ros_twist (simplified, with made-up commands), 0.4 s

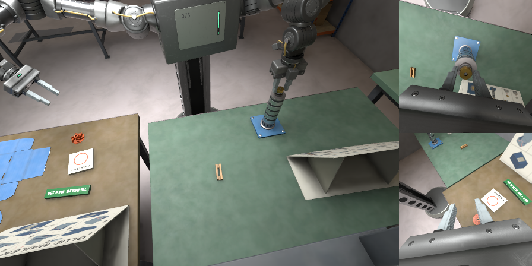R 263 -641 286, 35 61 -71, 87 -50 0, 44. L 474 213 241, 0 1 -100, 14 99 1, 36. Base. Camera 961 -241 790, -57 13 -81, 29 95 -5

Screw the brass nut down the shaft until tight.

right_twist: {linear: {x: 0.000, y: 0.000, z: 0.000}, angular: {x: 0.00, y: 0.00, z: 0.00}}
right_gripper: {position: 0.044}
left_twist: {linear: {x: 0.000, y: 0.002, z: 0.000}, angular: {x: -0.02, y: -0.01, z: 0.01}}
left_gripper: {position: 0.002}
cmd_vel: {linear: {x: 0.000, y: 0.000}, angular: {z: 0.000}}
